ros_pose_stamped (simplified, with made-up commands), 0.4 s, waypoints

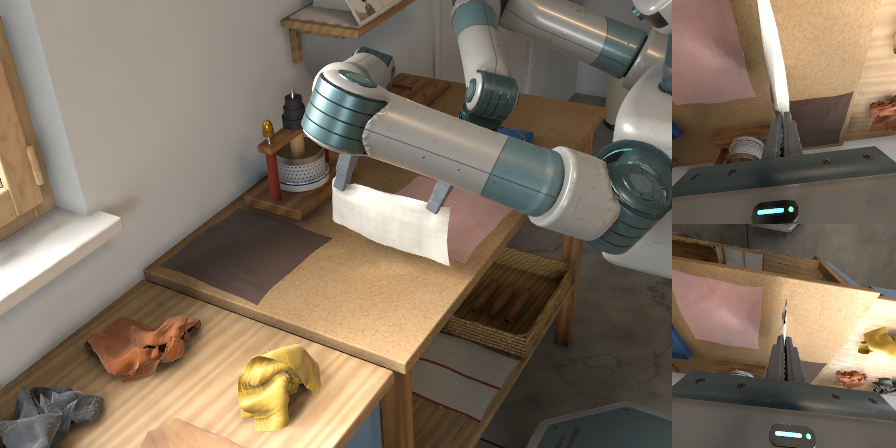R 422 144 173, 41 0 -91, 0 100 0, 2. L 625 143 170, 31 0 -95, 1 100 0, 2. Base. Camera -175 1327 990, 48 -69 -54, -84 -53 -7
right_pose: {position: {x: 0.4221, y: 0.1436, z: 0.1731}, orientation: {x: 0.001, y: 0.978, z: -0.001, w: 0.208}}
right_gripper: {position: 0.0018}
left_pose: {position: {x: 0.6252, y: 0.1430, z: 0.1703}, orientation: {x: 0.003, y: 0.988, z: 0.001, w: 0.156}}
left_gripper: {position: 0.0021}
base: {forward: 0.0000, left: 0.0000, turn_left: 0.000}

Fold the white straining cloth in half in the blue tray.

right_pose: {position: {x: 0.4220, y: 0.1438, z: 0.1731}, orientation: {x: 0.001, y: 0.978, z: -0.001, w: 0.211}}
left_pose: {position: {x: 0.6253, y: 0.1434, z: 0.1702}, orientation: {x: 0.003, y: 0.988, z: 0.002, w: 0.156}}
left_gripper: {position: 0.0000}
base: {forward: -0.0001, left: -0.1140, turn_left: 0.001}
